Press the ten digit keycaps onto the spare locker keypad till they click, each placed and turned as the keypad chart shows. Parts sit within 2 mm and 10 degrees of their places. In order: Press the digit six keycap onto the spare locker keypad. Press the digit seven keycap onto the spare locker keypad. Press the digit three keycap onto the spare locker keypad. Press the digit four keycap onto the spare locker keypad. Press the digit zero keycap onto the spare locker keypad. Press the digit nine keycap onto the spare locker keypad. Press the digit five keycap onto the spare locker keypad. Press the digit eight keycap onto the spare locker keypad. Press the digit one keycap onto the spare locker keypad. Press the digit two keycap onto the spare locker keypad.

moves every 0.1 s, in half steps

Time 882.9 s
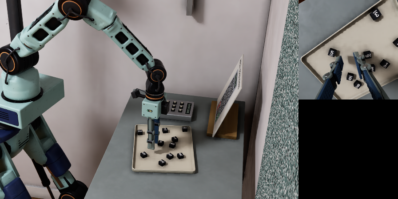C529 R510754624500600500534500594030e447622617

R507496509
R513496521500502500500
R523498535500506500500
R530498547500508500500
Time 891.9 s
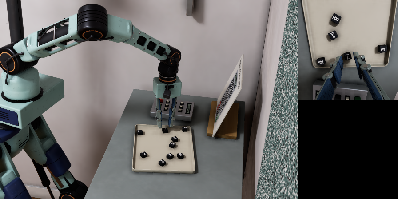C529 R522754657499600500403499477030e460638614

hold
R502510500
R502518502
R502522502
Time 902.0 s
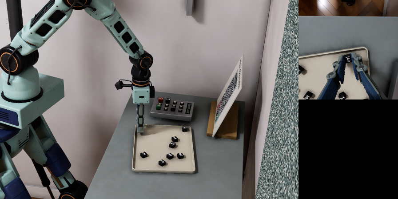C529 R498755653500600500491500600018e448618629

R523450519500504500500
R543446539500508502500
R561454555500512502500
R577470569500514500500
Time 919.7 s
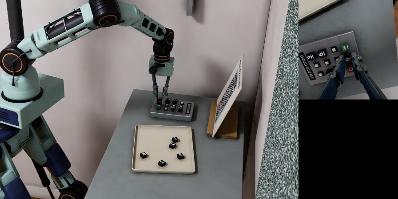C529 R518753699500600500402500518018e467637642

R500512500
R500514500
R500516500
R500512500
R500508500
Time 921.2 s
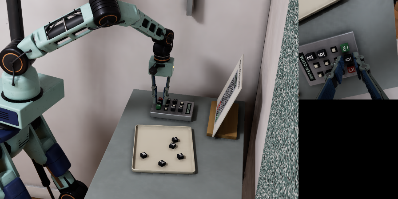C529 R518753699500600500402500518026e468637643

R500488500
R502476498500500500504
R502468486500496500500e490488483
R506466469500494500500e488486471
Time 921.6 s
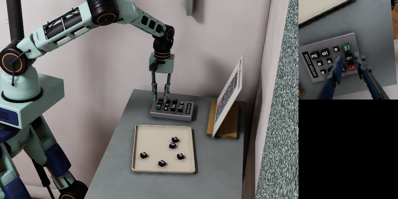C529 R518748697500600500401500516030e466635641

R512474438500490500500e486488455
R519486411500484500500
R523496392500480500500
R525498380500478500500
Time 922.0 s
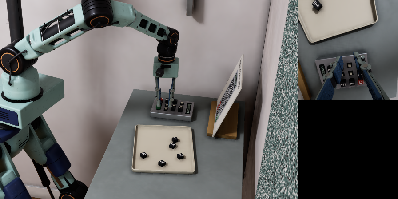C529 R522745677500600500400500503030e463633630

R525500376500478500500
R525500376500478500500
R525500376498476500500
R525502376498478500500e484524436
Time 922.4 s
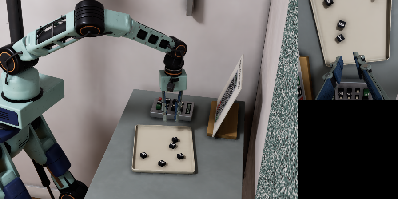C529 R528745650500600500401500486030e458635615

R525508378498478500500
R527514376500478500500
R524522384500480500500
R519526399498482500500
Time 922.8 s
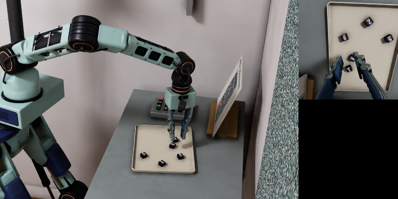C529 R533749625499600501404499471030e455643602

R515526428498486498500
R510526454498492498500
R505520477
R501514494500498498500
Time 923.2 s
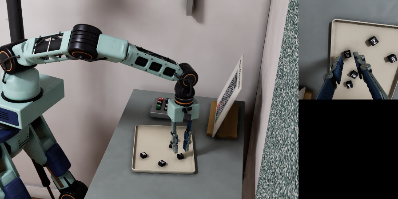C529 R535754616500600500406500465030e456648598

hold
R500502500500500500500
hold
hold
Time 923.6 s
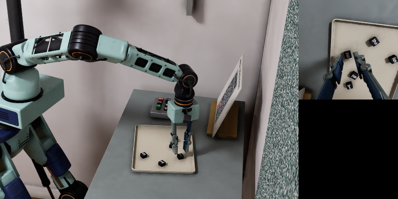C529 R535754616500600500406500465030e456648598

R502510498
R501520496500502500500
R502524498
R502520500
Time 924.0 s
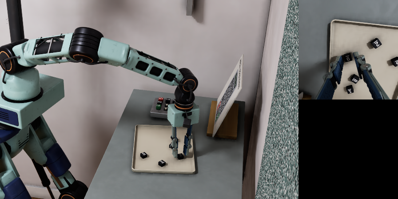C529 R535758615500600500406500466030e457650598

R502514502
R500506500
hold
hold
hold
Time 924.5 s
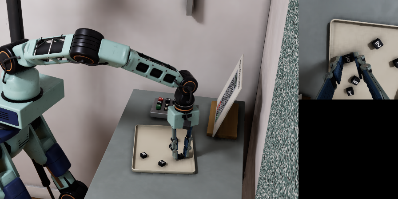C529 R535760615500600500406500466030e457651598

R500500500500500500470
hold
hold
hold
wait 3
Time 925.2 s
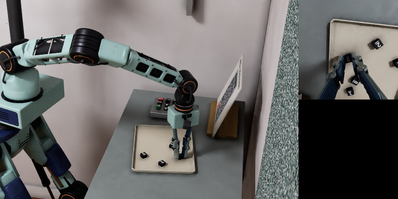C529 R535760615500600500406500466018e457651598

hold
hold
hold
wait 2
R500488500
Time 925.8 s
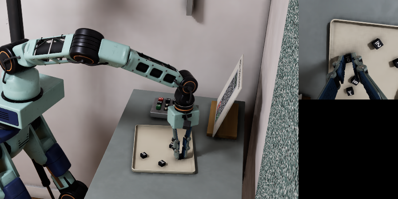C529 R535760615500600500406500466018e457651598

R501476504500502500500
R498460514500510500500
R496450529500522500500e492468513
R493444555500544500500e495458527
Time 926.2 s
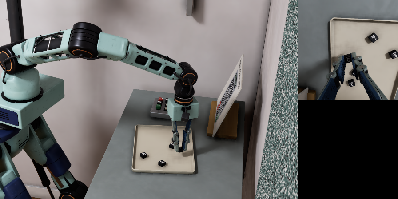C529 R535752618500600500403500474018e455646599

R488452580500562502500e502452544
R485468601500576502500e507452558
R483486607500584502500e512460565
R483496609500590502500e515468569
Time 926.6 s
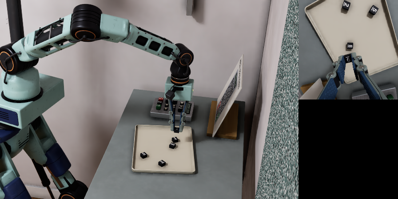C529 R532744638500600500404500528018e457636611

R484498613500592502500
R484500613502590500500
R484500613502590500500
R484500611500590500500
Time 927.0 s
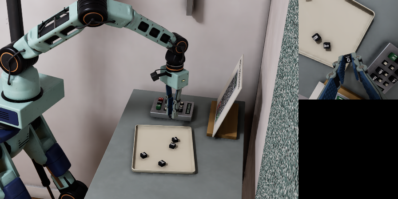C529 R528744662500600500443500582018e460630628

R482504611500588502500
R483508605500584500500
R485514593502574500500e508502563
R491518570502556500500e508508545
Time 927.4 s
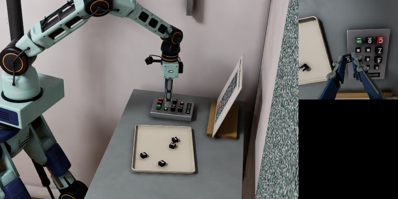C529 R525746685500600499500501600018e462629645

R493520543502536500500
R497516521502518500500
R499510506
R500506498500500500500
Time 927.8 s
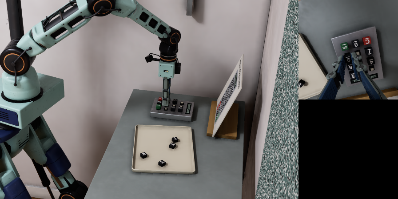C529 R524749691500600500518500598018e463630649

R502502498
hold
hold
R498506498
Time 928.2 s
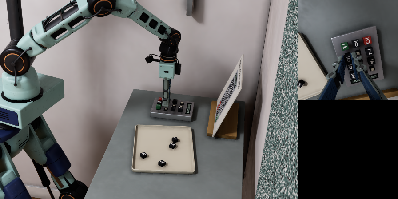C529 R524750690500600500517500599018e463630649

R498512498
R500514498
R500512500
R500510500
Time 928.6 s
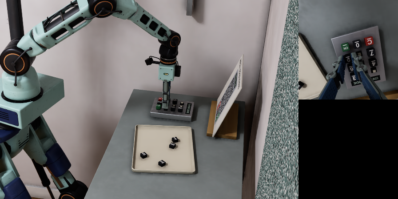C529 R524752690500600500517500599018e464631649

R500512500
R500512500
R500514500
R500514500
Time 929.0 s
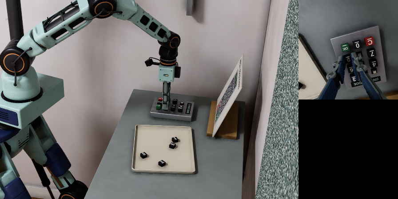C529 R524753690500600500517500599018e464632650

hold
R500508500
R500502500
R500500500
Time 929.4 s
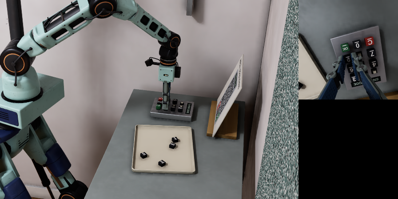C529 R524753690500600500517500599018e464632650

hold
hold
R500500500500500500510
R500500500500500500508
hold
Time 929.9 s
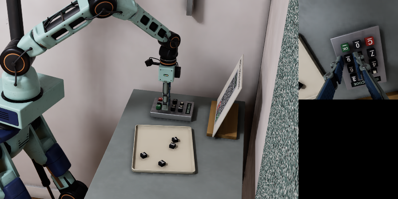C529 R524753690500600500517500599026e464632650

hold
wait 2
R500490500
R498478498500500500504
R494468485500496500500
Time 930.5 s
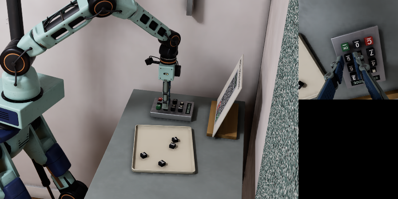C529 R524751690500600500517500599028e463631650

R490466467500490500500
R482474434500480500500
R474488407500472500500
R467496383500466500500e466474422
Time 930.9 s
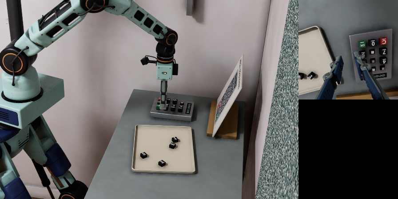C529 R520746677500600500503500600030e457624641

R464500374500464500500
R463500370500462500500
R461502368498460502500
R461508368498460502500
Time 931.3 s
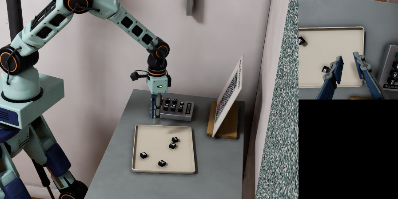C529 R511746649500600500475500597030e448619624

R464512372498462500500
R465520379498466500500e463506430
R468524389498468502500
R476526420498476502500
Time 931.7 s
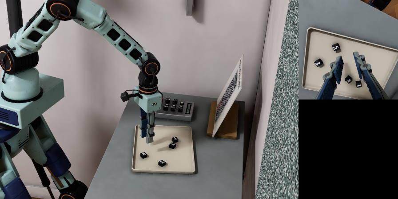C529 R503749623500600500450500587030e439620609

R486524451498484500500
R493520479
R499514492
R500508500500500500500
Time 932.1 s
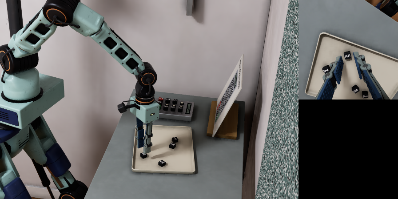C529 R502754616500600500444500583030e439622605

R500502500
hold
hold
R502510500
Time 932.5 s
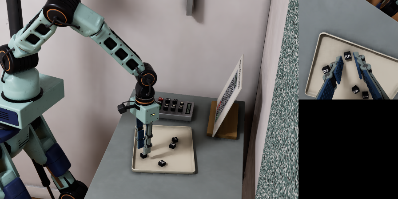C529 R501754616500600500444500583030e439622605

R502520498500502500500
R500524498
R500520500
R500514500
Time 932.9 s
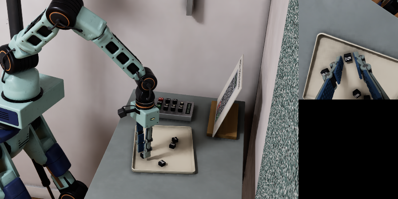C529 R502758616500600500445500583030e441625604

hold
hold
R500500500500500500470
hold
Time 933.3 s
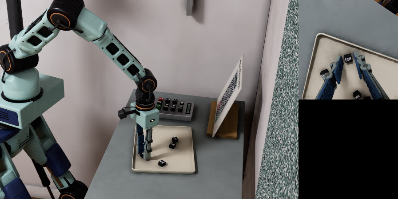C529 R502759616500600500445500583029e442625604

hold
hold
hold
hold
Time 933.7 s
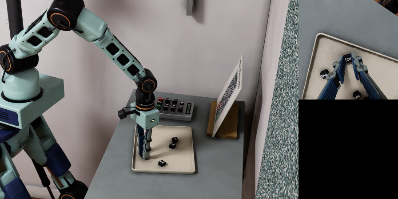C529 R502759616500600500445500583018e442625604

hold
hold
R500488500
R500474502500502500500
R504460514500510500500
